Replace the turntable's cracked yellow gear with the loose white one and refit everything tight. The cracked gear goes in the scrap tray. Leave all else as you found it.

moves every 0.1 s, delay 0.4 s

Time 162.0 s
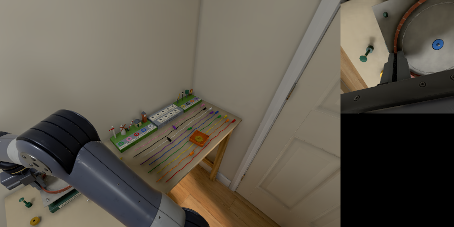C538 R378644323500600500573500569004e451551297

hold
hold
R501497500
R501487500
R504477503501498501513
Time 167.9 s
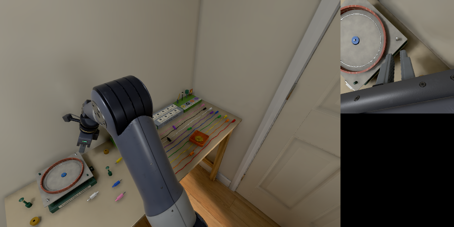C538 R402637361453588491479499598016e477541312

R519513515502516506500
R508505506501507503500
R502501501
hold
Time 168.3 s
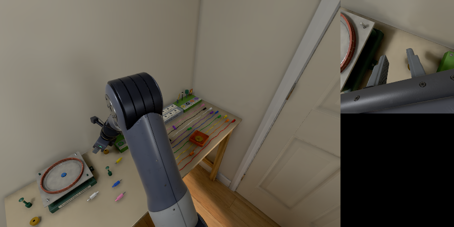C538 R413647371438578511517500599036e482541316

hold
R499506498500500500497
R499513498
R500515498
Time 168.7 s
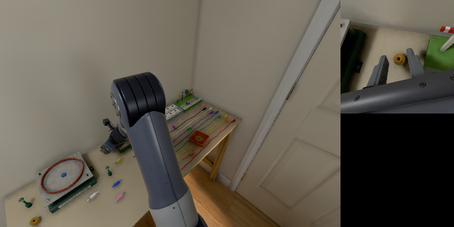C538 R418651375436574521531500595036e483541317

R500512499
R500509500
R500505500
R501502500
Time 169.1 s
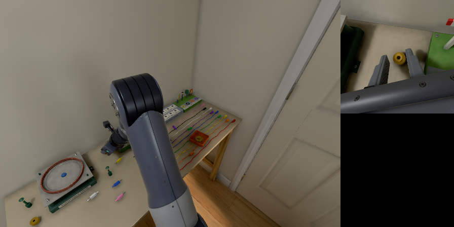C538 R418655374436574521531500595033e482543319

hold
hold
R501499500500501500481
hold
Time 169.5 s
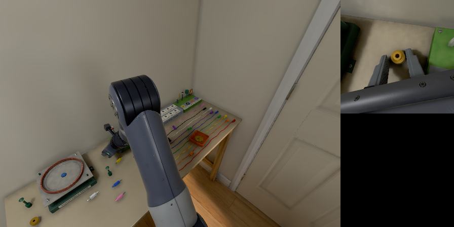C538 R418658374436574521531500595033e480545322

R500499499500500500500
hold
hold
hold
R501486500
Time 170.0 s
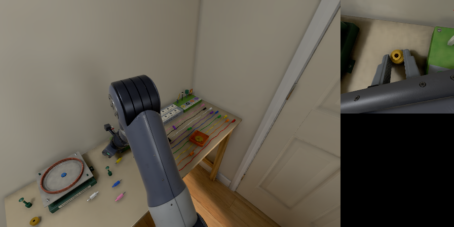C538 R418659374437574521532500595024e480545322

R501473500
R501468499500500499500
R501470496499501497500
R503476487496504492500
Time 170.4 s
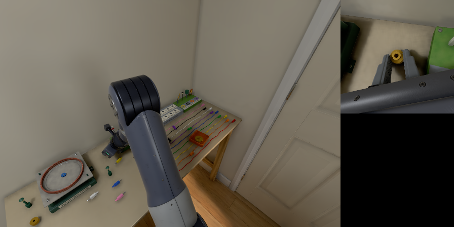C538 R418658374437574521531500595024e480545321

R505482477495507488500
R505486472494508485500
R507488466492509483500
R509491461490511481500
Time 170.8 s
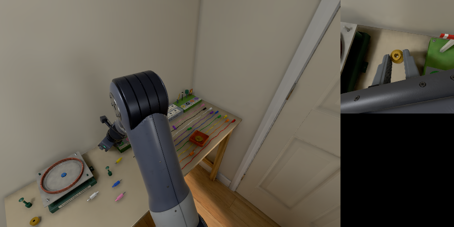C538 R418645373440577521533500595024e485539313

R510492455489512480500
R511493449487513478500
R512495446485514477500
R511497444483514478500
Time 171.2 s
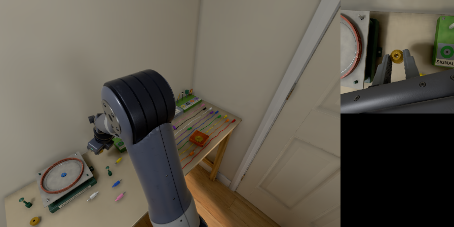C538 R421639359462591518544500590024e487534301

R511499442481513479500
R510501441480513480500
R509505441479514480500
R508509441477514481500
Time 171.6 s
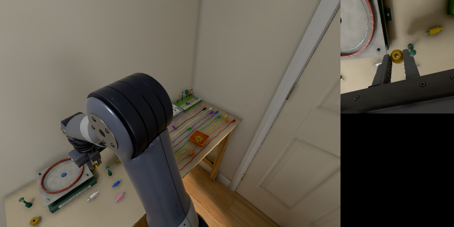C538 R425636337496600504562499579024e486532294

R507515445477514483500
R507523449476514484500
R505531460477513487500
R502538476481511490500
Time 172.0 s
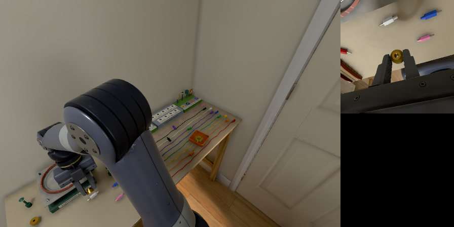C538 R429637312524594474576499565024e478535294

R501534490488507494500
R501523497
R501512499
R501506499
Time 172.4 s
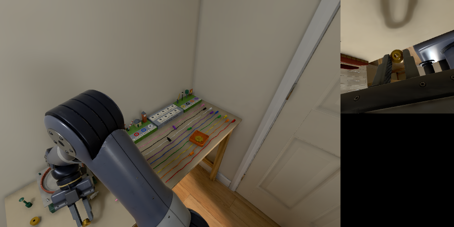C538 R431648293534573441587499549024e464543300

R501504500
hold
hold
R500502499
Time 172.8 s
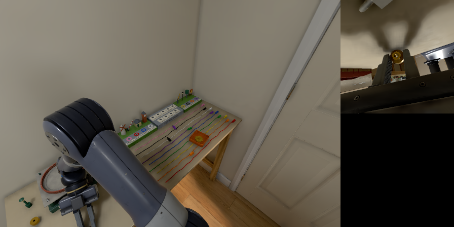C538 R431657292534567434589499545024e456550305

R500500499501500501517
hold
hold
R501499500500500500500
R501499500501500500500
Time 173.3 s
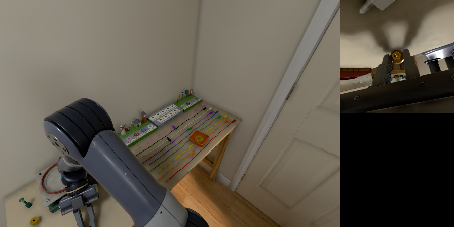C538 R431657292534567434589499545024e455551306

R501496500505500503500
R501493499511500506500
R501493499519500510500
R501494499525500513500
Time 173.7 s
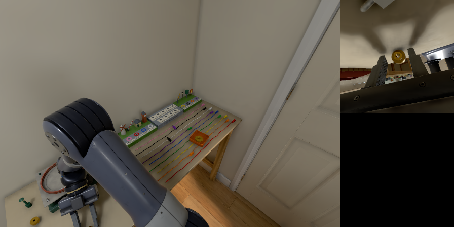C538 R431657291534567434589500545041e456550305

R501496499527500514500
R501498500528500515500
R501499500529500515500
R501499500530501515500
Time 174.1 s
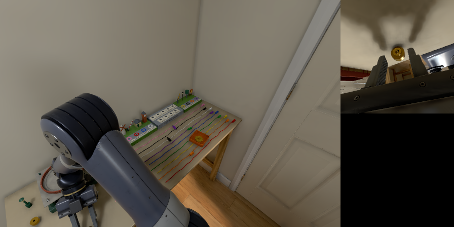C538 R431656291527580447589500545041e463543299

R500499500528501514500
R500499500527500514500
R501500500526500513500
R501500500525500513500
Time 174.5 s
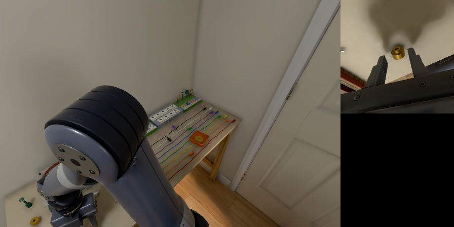C538 R431655291508599487589499545041e480533284

R500499500522500512500
R500499500520500511500
R500499501517501510500
R500499501512501508500
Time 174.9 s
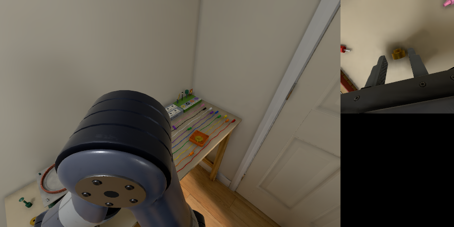C538 R431655291487595528589499545041e488530276

R500500501507500504500
hold
hold
R501499501
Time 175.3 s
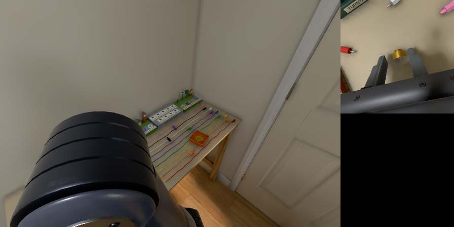C538 R431654291473579555589499545041e482532269

R501500501500500500495
R501503501
R502507501
R502507501
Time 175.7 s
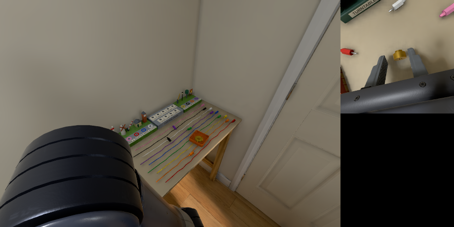C538 R431654291470574560589500545041e480533267

R501505501
R500503501
hold
hold
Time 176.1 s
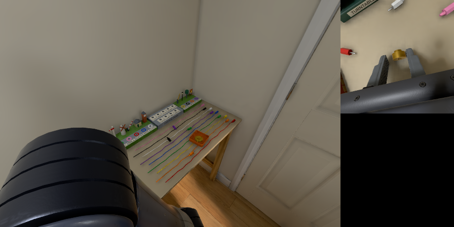C538 R431656291470574560589500545036e478534266

R501499501500501501478
hold
R501500500500500500500
hold
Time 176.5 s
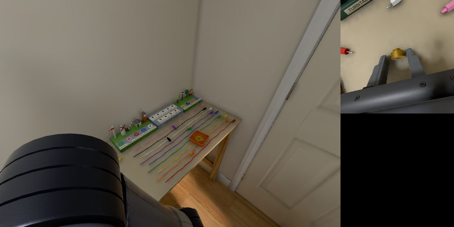C538 R431658291470574560589499545036e476535265

hold
hold
R501496501497500499500
R501493501494500497500
